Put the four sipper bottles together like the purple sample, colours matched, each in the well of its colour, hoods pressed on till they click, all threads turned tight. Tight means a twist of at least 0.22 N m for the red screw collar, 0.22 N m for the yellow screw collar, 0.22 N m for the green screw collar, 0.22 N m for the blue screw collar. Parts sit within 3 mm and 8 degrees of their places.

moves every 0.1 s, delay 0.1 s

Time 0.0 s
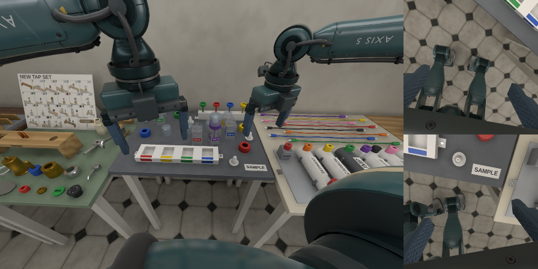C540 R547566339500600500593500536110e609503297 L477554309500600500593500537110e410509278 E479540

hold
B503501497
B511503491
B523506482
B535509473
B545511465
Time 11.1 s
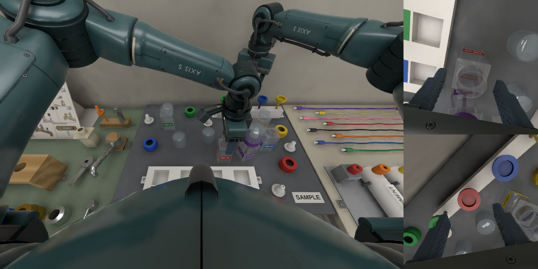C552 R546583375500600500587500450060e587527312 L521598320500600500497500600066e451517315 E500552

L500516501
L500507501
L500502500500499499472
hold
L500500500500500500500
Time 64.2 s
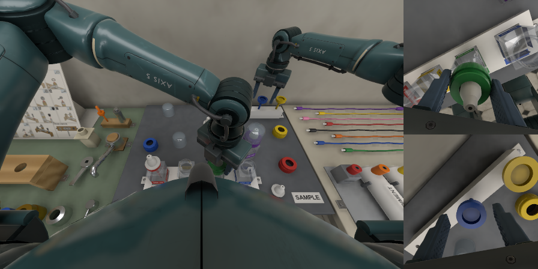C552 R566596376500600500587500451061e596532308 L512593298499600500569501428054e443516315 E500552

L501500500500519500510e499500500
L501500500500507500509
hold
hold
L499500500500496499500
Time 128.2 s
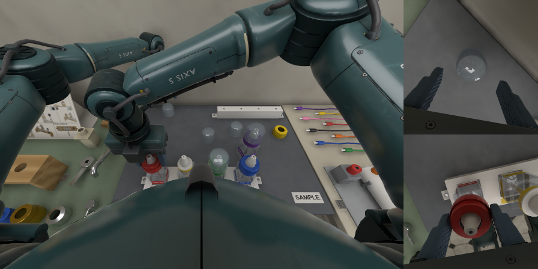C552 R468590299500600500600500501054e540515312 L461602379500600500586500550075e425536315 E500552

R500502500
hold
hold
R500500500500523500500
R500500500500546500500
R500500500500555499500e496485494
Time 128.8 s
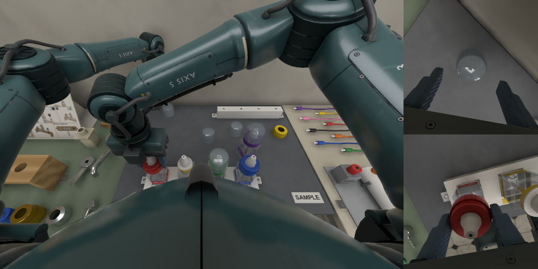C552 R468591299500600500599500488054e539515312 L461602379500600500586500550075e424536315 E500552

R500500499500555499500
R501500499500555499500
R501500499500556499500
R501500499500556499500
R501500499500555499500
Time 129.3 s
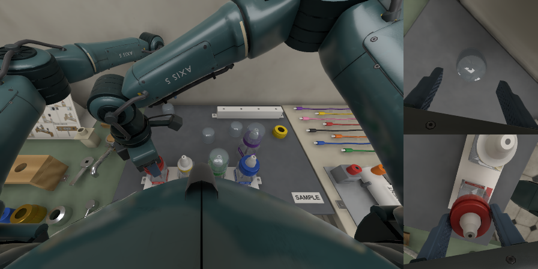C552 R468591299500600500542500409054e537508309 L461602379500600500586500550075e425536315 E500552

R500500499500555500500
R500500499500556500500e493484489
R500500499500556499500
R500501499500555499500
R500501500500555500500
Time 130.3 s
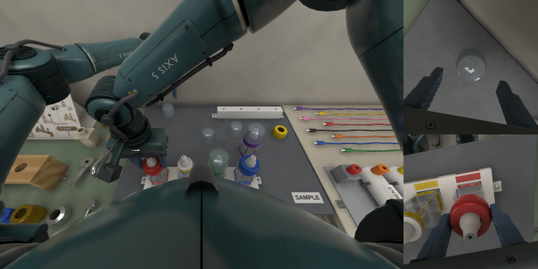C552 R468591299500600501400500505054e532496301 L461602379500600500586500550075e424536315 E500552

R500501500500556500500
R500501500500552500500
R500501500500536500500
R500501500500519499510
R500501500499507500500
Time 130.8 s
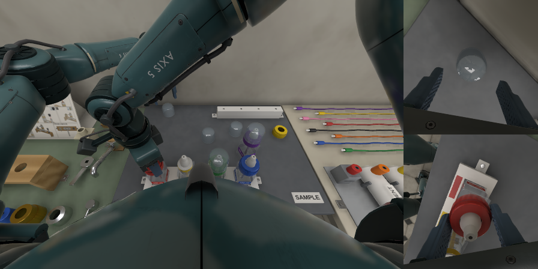C552 R468591299500600501443499582054e530493298 L461602379500600500586500550075e425536315 E500552

R500500500499502500500
hold
R500500500500496500500
R500500500500477500500
R500500500500457500500
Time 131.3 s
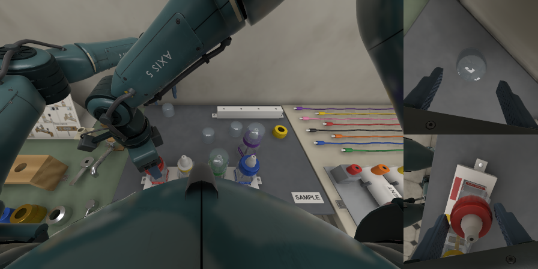C552 R468591299500600500447500585064e529493298 L461602379500600500586500550075e425536315 E500552

R500500501500448501500
R500500500500446501500
R500499500500446500500
R500500500500446500500
R500500501500446500500
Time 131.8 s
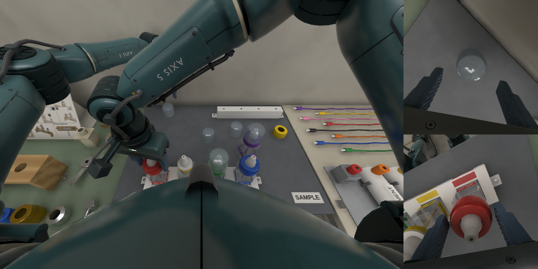C552 R468591299500600500401500510064e534500304 L461602379500600500586500550075e424536315 E500552

R500500500500446500500
R500500500500446500500
R500500500499446500500
R500500500499446500500
R499500500500446501500
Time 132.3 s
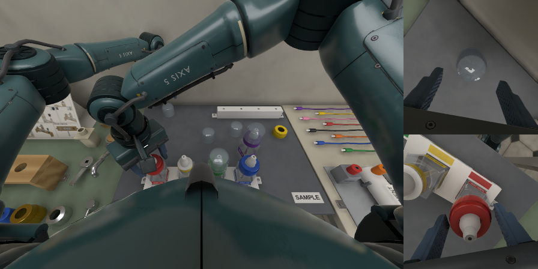C552 R468591299501600500438500422064e537509309 L461602379500600500586500550075e424536315 E500552

R499500500500446501500
R500500500500446500500
R500500500500446500500
R500500500500446500500
R500500500499446500500e503507503
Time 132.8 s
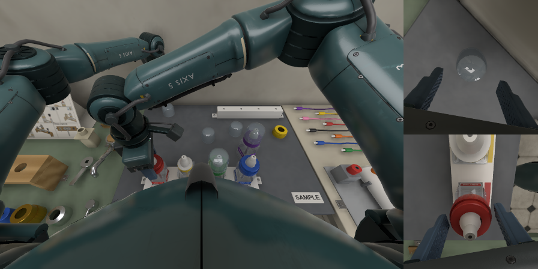C552 R468591299500600500532500405064e539516312 L461602379500600500586500550075e425536315 E500552

R500500500499445500500
R500500500500446500500
R500500500500446500500
R500500500500446500500
R500500500500446500500
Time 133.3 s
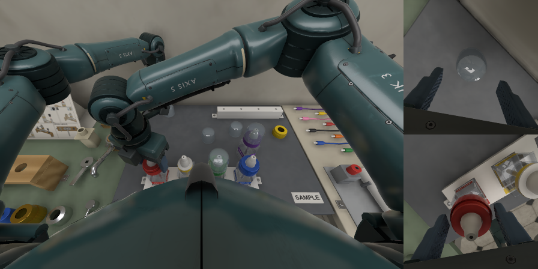C552 R468591299500600500597500476064e540520314 L461602379500600500586500550075e425536315 E500552

R500500500500446500500
R500500500500445500500
R500501500499445500500
R500500500499446500500
R500500500500446500500e500501500
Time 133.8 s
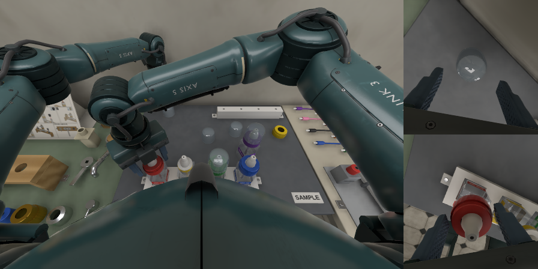C552 R468592299500600500572500570064e540525315 L461602379500600500586500550075e425536315 E500552

R500500500500449500500
R500500500500464500500
R500500500500481500500
R500500500500493500500
hold
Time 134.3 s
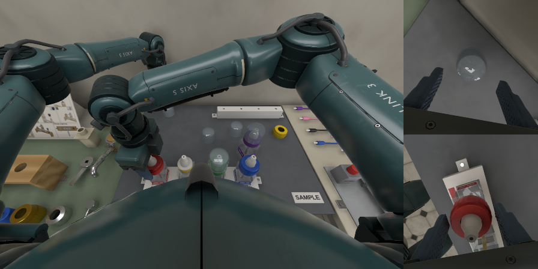C552 R468591299500600500506500600064e541526315 L461602379500600500586500550075e424536315 E500552

hold
R500500500500500500482
hold
hold
hold
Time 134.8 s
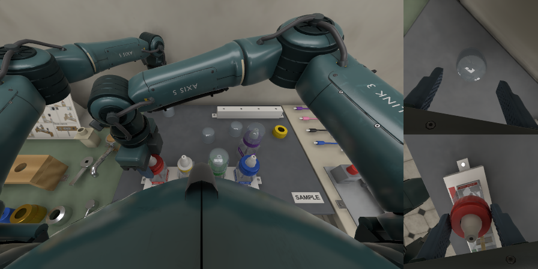C552 R468591299500600500505500600054e541526315 L461602379500600500586500550075e425536315 E500552

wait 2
R500500500500522500500
R500500500500545500500
R500500500500553500500
R500500500500553500500
R500500499500554500500
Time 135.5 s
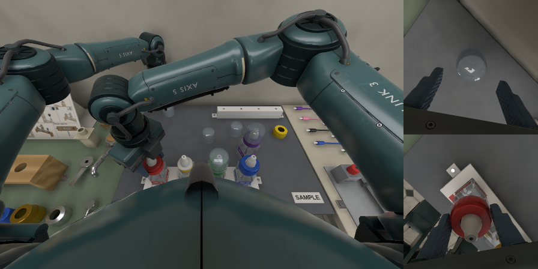C552 R468591299500600500553500585054e541525315 L461602379500600500586500550075e425536315 E500552

R500501499500554500500
R500501499500554500500
R500501500499554500500
R500501500499554500500e499491498
R500501499500554500500
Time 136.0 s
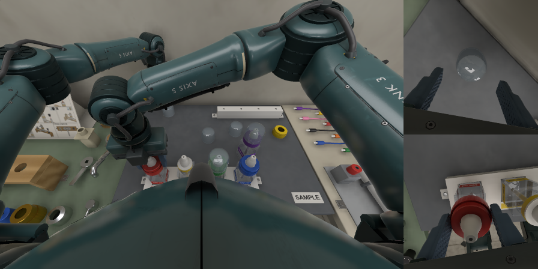C552 R468591299500600501600500501054e540522314 L461602379500600500586500550075e424536315 E500552

R500501499500554499500
R500501499500554500500
R500501499500554500500
R500501499500554500500
R500501500499554500500
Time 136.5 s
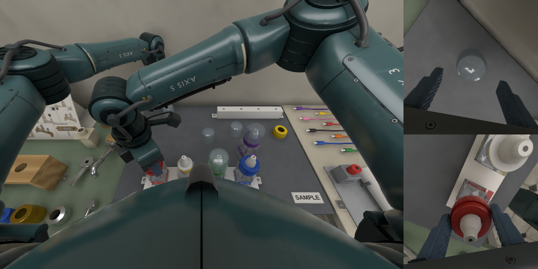C552 R468592299500600501555501417054e539517313 L461602379500600500586500550075e424536315 E500552

R500501500499554500500
R500501499500554500500e496488495
R500501499500554500500
R500501499499554500500
R500501500499554500500
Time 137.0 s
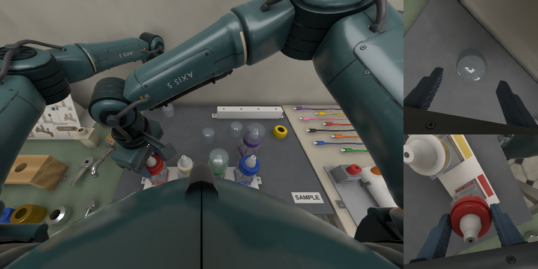C552 R468592299500600501460501408054e538511311 L461602379500600500586500550075e425536315 E500552

R500501499499554500500
R500501500500554500500
R500501500500554499500e494485491
R500501500500554499500
R500501500500554500500
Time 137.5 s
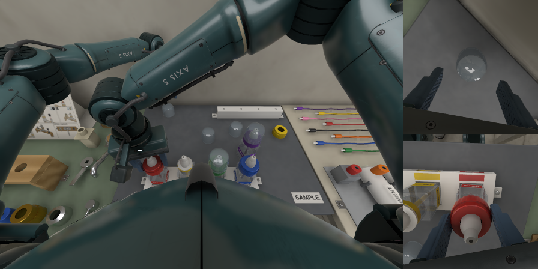C552 R468592299500600500401500484054e535505307 L461602379500600500586500550075e425536315 E500552

R500502500500554500500
R500502500500554499500
R501502500500551499500
R501502500500535499500
R501502500500518499510
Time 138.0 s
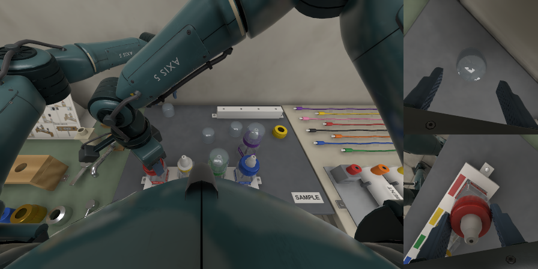C552 R468592299499600500432500573054e532497301 L461602379500600500586500550075e425536315 E500552

R501501500500507499509
hold
hold
R500500499500496500500
R500500499500478500500
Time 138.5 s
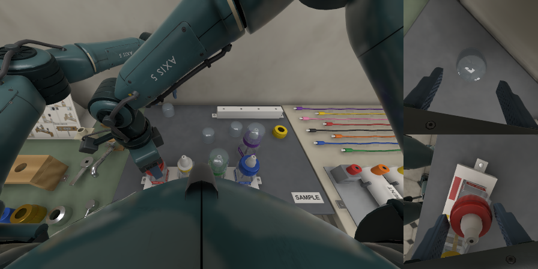C552 R468592299500600500445500584063e531496300 L461602379500600500586500550075e425536315 E500552

R500500500500458500500
R500500501500448500500
R500500501499446500500
R500500500499445500500
R500500500500446501500
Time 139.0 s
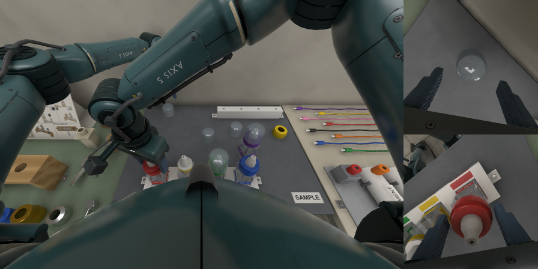C552 R468592299501600500404501527063e534502305 L461602379500600500586500550075e424536315 E500552

R500500500500446501500
R500500500500446500500
R499500500500446500500
R500500500500446500500
R500500500500445500500
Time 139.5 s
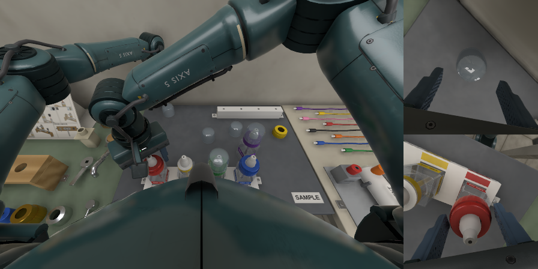C552 R468592299501600500425501433063e537510310 L461602379500600500586500550075e425536315 E500552

R500500500499446500500e503509504
R500500500499446500500
R500500500500446501500
R500500500500446501500
R500500500500446500500
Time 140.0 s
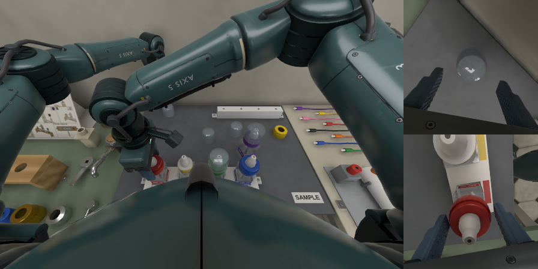C552 R468592299500600500516500401063e539515312 L461602379500600500586500550075e425536315 E500552

R499500500500446500500
R500500500500445500500
R500500500499446500500
R500500500499446500500
R500500500500446500500e500505501
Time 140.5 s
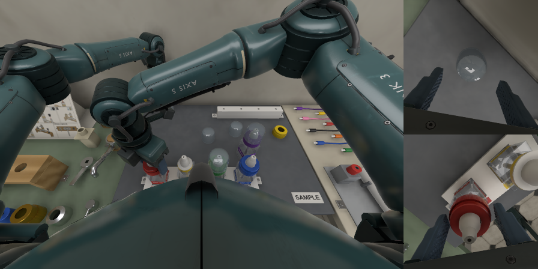C552 R468592299500600500592500461063e540521314 L461602379500600500586500550075e424536315 E500552

R500500500500445500500
R500500500500445500500
R500500500500446500500
R500500500500446500500
R500500500500446500500
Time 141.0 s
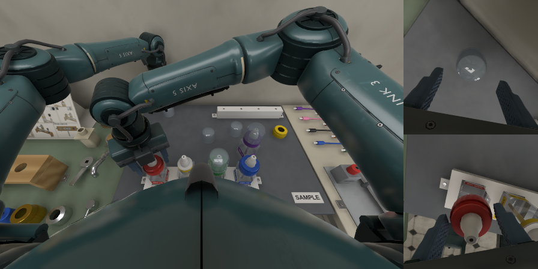C552 R468592299500600500582500557063e540524315 L461602379500600500586500550075e424536315 E500552

R500500501500446500500
R500500500500449500500
R500500500500464500500
R500500500500481500500
R500500500500493500500
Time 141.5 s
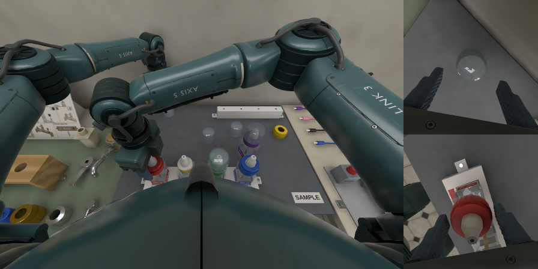C552 R468592299500600500508500600063e541527315 L461602379500600500586500550075e424536315 E500552

hold
hold
R500501500500500500482
hold
R500500500
